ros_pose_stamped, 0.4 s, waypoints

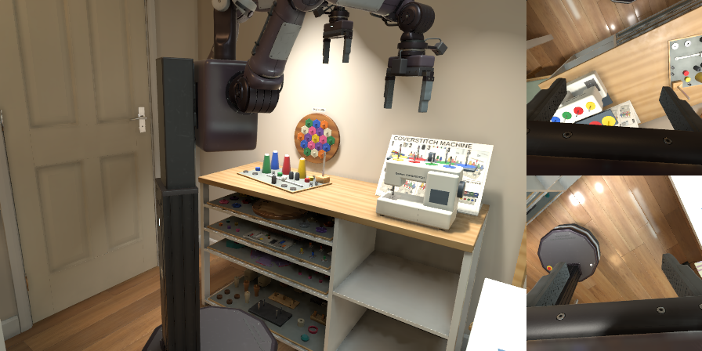R 399 -434 1200, 0 0 -100, 0 -100 0, 110. L 442 -45 1330, 0 0 -100, 0 100 0, 110. Base. Camera -310 -1153 1251, 39 88 -25, 92 -40 3
right_pose: {position: {x: 0.3992, y: -0.4343, z: 1.2005}, orientation: {x: -1.000, y: 0.000, z: 0.001, w: 0.001}}
right_gripper: {position: 0.1100}
left_pose: {position: {x: 0.4416, y: -0.0447, z: 1.3304}, orientation: {x: 0.000, y: -1.000, z: -0.001, w: 0.001}}
left_gripper: {position: 0.1100}
base: {forward: 0.0000, left: 0.0000, turn_left: 0.000}

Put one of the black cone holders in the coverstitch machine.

right_pose: {position: {x: 0.3992, y: -0.4347, z: 1.2003}, orientation: {x: -1.000, y: 0.000, z: 0.000, w: 0.001}}
left_pose: {position: {x: 0.4371, y: -0.0700, z: 1.2774}, orientation: {x: 0.080, y: -0.974, z: 0.139, w: 0.158}}
base: {forward: -0.0001, left: 0.0001, turn_left: 0.000}
